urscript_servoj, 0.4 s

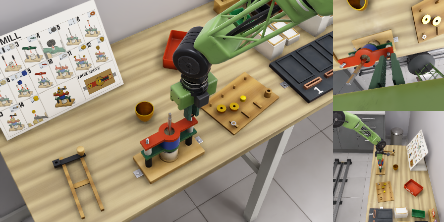R joints -4 40 101 0 38 31, 864 52 148, 1 0 -100, -46 -89 0, 14. Torso joints 664. Base. Camera 575 704 1099, 30 -53 -79, -87 -50 1
servoj([-0.0648, 0.7033, 1.7652, -0.0021, 0.6680, 0.5430])
rq_move(220)
set_torso([0.664])
set_base([0.000, 0.000, 0.0000])

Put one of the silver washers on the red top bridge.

servoj([-0.0643, 0.7090, 1.7685, -0.0018, 0.6587, 0.5418])
rq_move(234)
